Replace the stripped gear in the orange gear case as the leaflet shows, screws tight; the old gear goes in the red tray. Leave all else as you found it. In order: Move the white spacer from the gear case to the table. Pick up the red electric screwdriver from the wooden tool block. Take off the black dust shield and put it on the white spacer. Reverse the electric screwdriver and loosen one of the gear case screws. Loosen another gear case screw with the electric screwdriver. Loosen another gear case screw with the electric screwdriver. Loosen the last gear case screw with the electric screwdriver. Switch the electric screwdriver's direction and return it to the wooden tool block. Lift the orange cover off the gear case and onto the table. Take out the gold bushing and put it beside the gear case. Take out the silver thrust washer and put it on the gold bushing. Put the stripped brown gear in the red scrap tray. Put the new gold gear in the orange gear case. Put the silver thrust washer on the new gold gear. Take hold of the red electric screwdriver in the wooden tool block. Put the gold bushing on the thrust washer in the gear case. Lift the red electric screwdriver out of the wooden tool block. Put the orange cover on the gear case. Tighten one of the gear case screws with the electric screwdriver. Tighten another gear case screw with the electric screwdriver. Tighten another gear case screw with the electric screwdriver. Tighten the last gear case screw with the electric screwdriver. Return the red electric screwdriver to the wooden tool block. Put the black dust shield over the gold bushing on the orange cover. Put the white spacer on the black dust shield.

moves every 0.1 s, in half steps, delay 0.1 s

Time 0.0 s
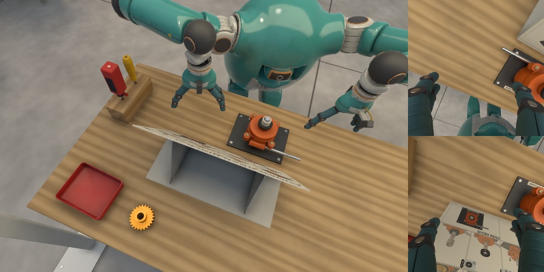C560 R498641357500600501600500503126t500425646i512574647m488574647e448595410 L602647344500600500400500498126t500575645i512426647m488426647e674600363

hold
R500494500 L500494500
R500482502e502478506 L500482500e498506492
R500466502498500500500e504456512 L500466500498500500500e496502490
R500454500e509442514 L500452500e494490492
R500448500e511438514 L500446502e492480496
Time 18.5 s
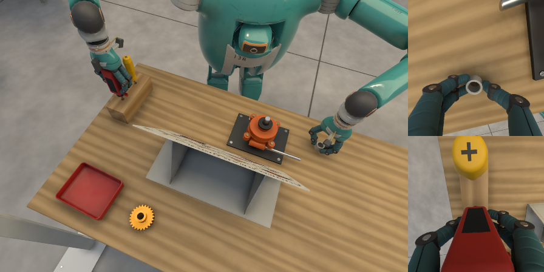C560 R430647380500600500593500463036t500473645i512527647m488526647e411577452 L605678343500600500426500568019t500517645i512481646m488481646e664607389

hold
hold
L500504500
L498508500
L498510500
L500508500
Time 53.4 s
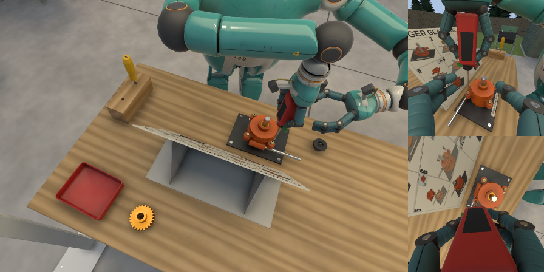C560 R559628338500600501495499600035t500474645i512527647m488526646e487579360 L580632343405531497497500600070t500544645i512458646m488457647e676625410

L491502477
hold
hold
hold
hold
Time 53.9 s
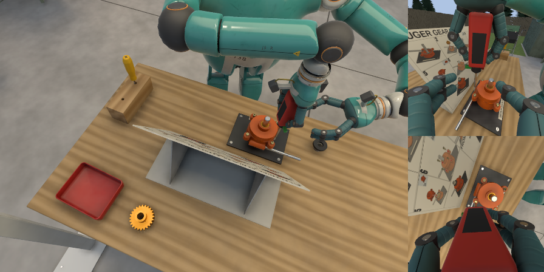C560 R559628338500600501495499600035t500474645i512527647m488526646e488579360 L578632338405531496496500600070t500544645i512458646m488457647e672626404

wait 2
L482512498
L461524497
L447528497500500502500
L443526497
L443518499
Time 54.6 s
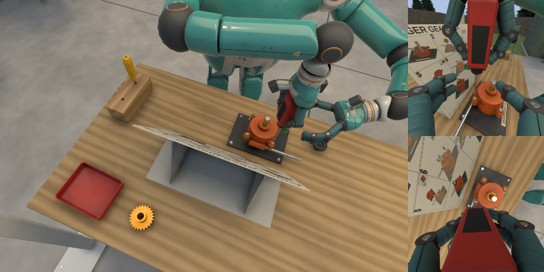C560 R559628338500600501495499600035t500474645i512527647m488526646e488579360 L573636338405531496496500600070t500544645i512458646m488457647e669629402

L452508502e485502480
L469502512
L489502522
L499500524
L501500520
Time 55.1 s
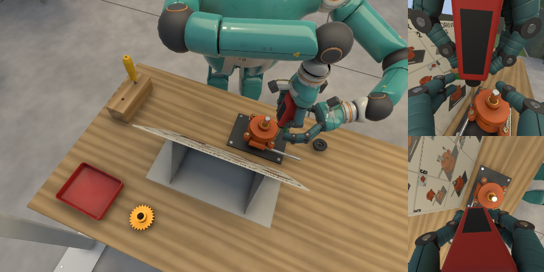C560 R559628338500600501495499600035t500474645i512527647m488526646e488579360 L561639340405531496496500600071t500544645i512456646m488457647e666631398

L506502501
L515500478
L538494481
L558488495
L565480502
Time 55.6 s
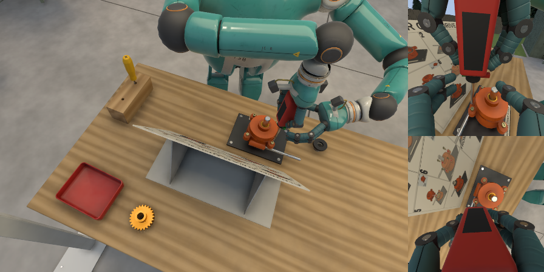C560 R559628338500600501495499600035t500474645i512527647m488526646e488579360 L563639339405531496496500600070t500544645i512457646m488457647e667630400

L559474503
L545476502
L531484502
L516492502
hold
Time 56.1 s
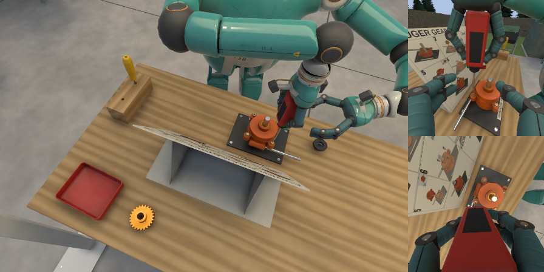C560 R559628338500600501495499600035t500474645i512527647m488526646e488579360 L579633340405531496495500600070t500544645i512457646m488457647e673627406

hold
hold
R492474503500502500500
R479452507500506500500 L498500500500498498500t500496500i500504500m500504500
R448460517500522500500e447474511 L489500505504492487500t500495500i500505500m500505500e510466499
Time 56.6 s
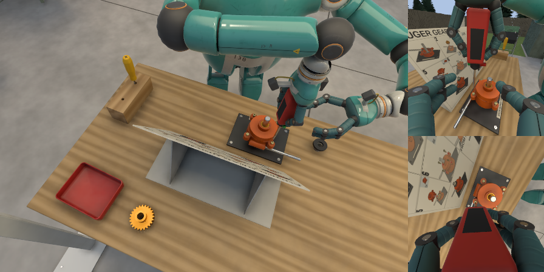C560 R558625339500600501496499600035t500474645i512527647m488526646e487579360 L580633340405531496495500600070t500544645i512457646m488457647e673626406

R417484529502540500500e413486513 L475506513513484472500t500495500i500505500m500505500
R399498533502546500500e396494519 L462508519521476457500t500495500i500505500m500505500
R397502533502546500500e393496528 L456510520524470449500t500496500i500503500m500503500
R397504531500546500500e398496535 L456510520523468447500t500486498i500511499m500511499
R399504533502544500500e401496543 L456508520525468446500t500496500i500503500m500504500
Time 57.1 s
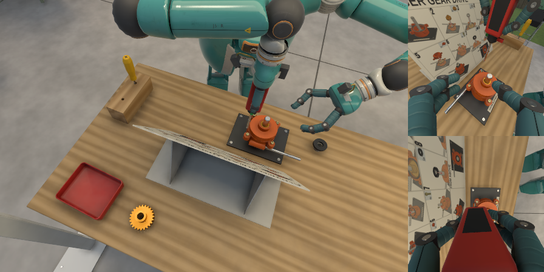C560 R534622346501600501533499594035t500474645i512527647m488526646e465575365 L571635344423563486474490596056t500537645i512464646m488464647e674609402

R399504533502544500500e406496550 L454508520525466446500t500501500i500500501m500499500
R397506533502546502500e407498558 L452510518525466446500t500506501m500496500
R397502533502546502500e410496568 L452508516525466446500i500498500
R399504533502544500500 L454512518525466444500
R399502533500546500500 L456512518523468447500
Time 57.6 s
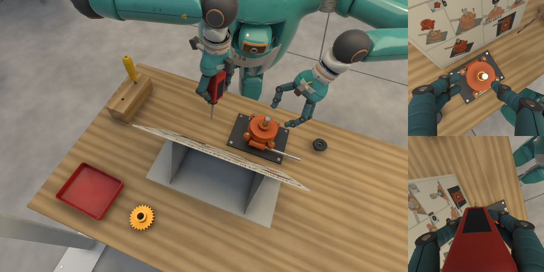C560 R506623356502600501570498572035t500474645i512527647m488526646e438574380 L560639349469594489441490580053t500536645i512466647m488465646e654593379

R399506533502546500500 L462522515522472453500
R399502533500544500500 L473534511516482468500
R399502533500544502500 L483548508508492485500
R401502533502544502500 L492556503
R399502533502546500500 L498560500t500496500i500504500m500504500
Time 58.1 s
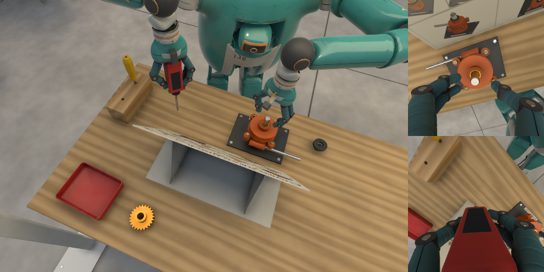C560 R478625365502600500593498536035t500474645i512527647m488526646e418574406 L552648352500600500426500568054t500536645i512466646m488465646e627589367

R397504533500546500500 L500554500t500495500i500505500m500505500
R397504533500544500500 L500544502t500495500i500505500
R399504533500544500500e491502600 L500524500t500495500i500505500m500505500
R399502531500546502500 L500508500t500495500i500505500m500505500
R401502531500544502500 Lt500495500i500505500m500505500
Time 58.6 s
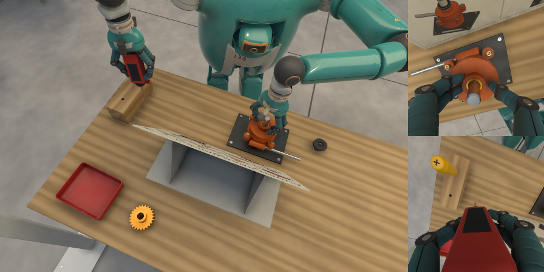C560 R453626373502600499600498498035t500474645i512527647m488526646e411574436 L552659352500600500427500568044t500531646i512470646m488470646e627596366

R407504530500542500500 Lt500495500i500505500m500500501
R425502526500534500500 Lt500495500i500499500m500499500
R448500517500522502500 Lt500499500i500501500m500501500
R475500507500512502500 Lt500489496i500510497m500511497
R492498503 Lt500478491i500521494m500521494
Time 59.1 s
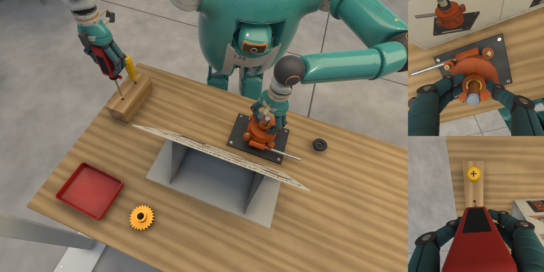C560 R430627380502600498593498463035t500474645i512527647m488526646e413573454 L552659352500600500427500568036t500525646i512473647m488471647e627596366

Lt500470486i500527491m500527491
Li500525491
Lt500470486
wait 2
R502500500
R504504501
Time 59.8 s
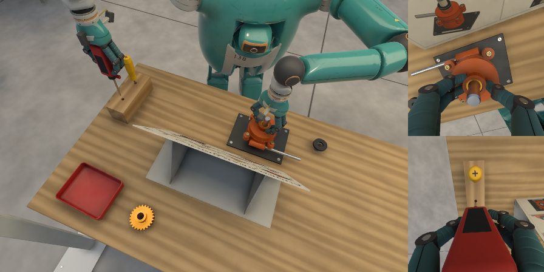C560 R429627380501600499593498463035t500474645i512527647m488526646e413573455 L552660352500600500427500568032t500524645i512476646m488474646e627596366

R504506501
R502508502
R500508500
R498508500
R500508500
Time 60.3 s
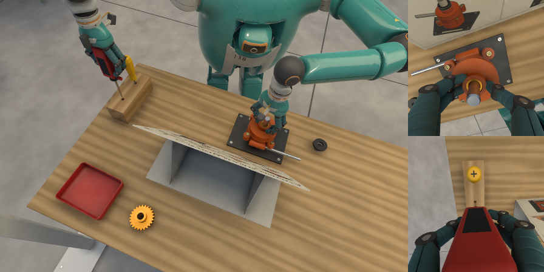C560 R430629381501600499593498463035t500474645i512527647m488526646e413573455 L552660352500600500427500568032t500524645i512476646m488474646e627596366

R500508500
R500508500
R500508500
R500508500
R500508500
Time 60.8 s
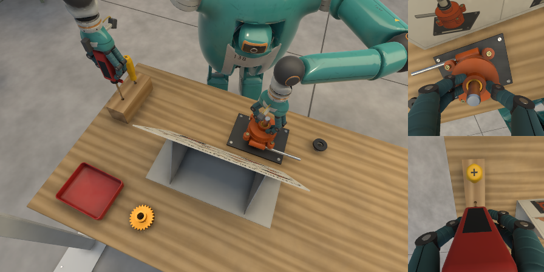C560 R430632380501600499593498463035t500474645i512527647m488526646e413573455 L552660352500600500427500568032t500524645i512476646m488474646e627596366

hold
R500500502
hold
hold
hold
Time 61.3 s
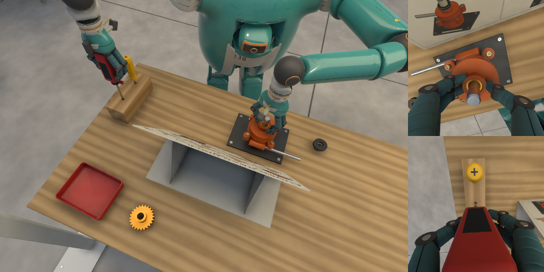C560 R430634381501600499593498463035t500474645i512527647m488526646e413573455 L552660352500600500427500568032t500524645i512476646m488474646e627596366

R502516500498500498500 L500474500
R500534500 L500446500
R500542502 L500434500
R500544500 L500436502
R500538500e497506494 L500436500
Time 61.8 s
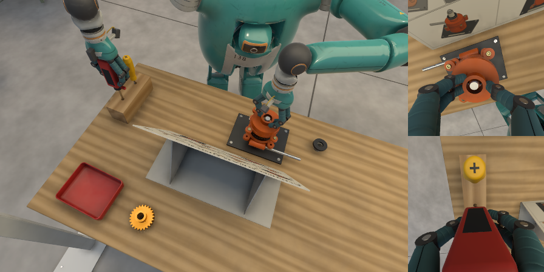C560 R430641381502600498593497463035t500474645i512527647m488526646e413573455 L552649352500600500426500568032t500524645i512476646m488474646e627591367

R502532500t500524491i500480493m500480494 L502436498
R502520500t500508498i500493499m500493499 L511448493
R500510502t500499500i500501500m500501500 L526460481
Rt500498500i500502500m500502500 L550484461
Rt500498500i500503500m500503500 L566504447
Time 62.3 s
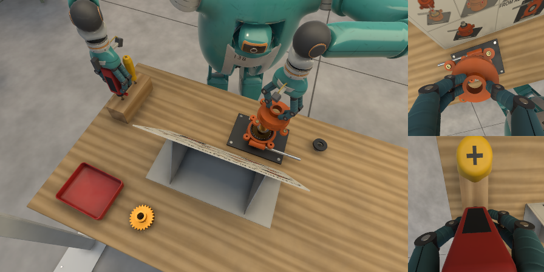C560 R430647380502600497593497463039t500472645i512528647m488528647e413573453 L556635349500600500427500568032t500524645i512476646m488474646e628584368

Rt500497500i500504500m500504500 L575514440
R500500500t500488500i500512500m500511500 L575518440
Ri500510500 L573524440
Rt500492500m500507500 L573530440
L571532443
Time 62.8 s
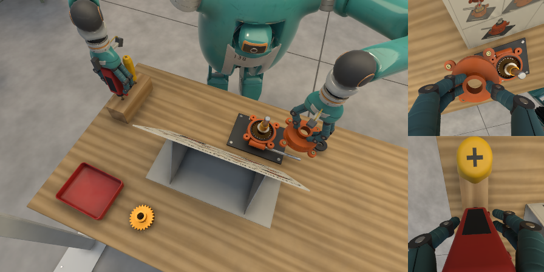C560 R430648381502600498593497463060t500461645i512538647m488538647e413573454 L576641333500600500427500568032t500523645i512476646m488474646e640588372

L570536445500498500500
L568544445
L562550448
L556560453
L549566459
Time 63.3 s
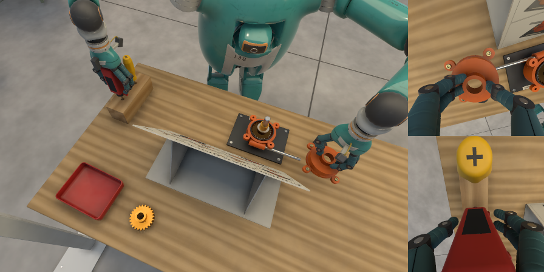C560 R430648381502600498593497463062t500460645i512539647m488539647e413573454 L595653317500600500426499567032t500523645i512476646m488474646e645594374

L535566473
L516560486
L503552496
L500542500t500477491i500519494m500519494e498514498
L500526500t500492498i500507499m500507499
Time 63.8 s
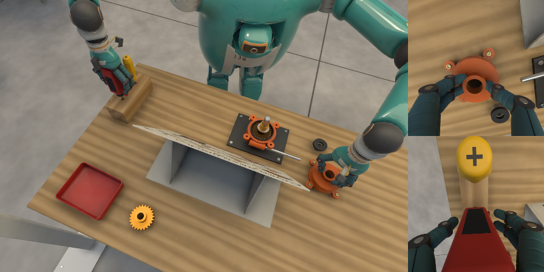C560 R430648381502600498593497463062t500460645i512539647m488539647e413573454 L601670312500600500426500567032t500523645i512476646m488474646e645603373

L500510500t500501500i500499500m500499500
Lt500502500i500498500m500498500
Lt500503500i500497500m500497500
Lt500503500i500496500m500496500
Lt500509500i500491500m500491500
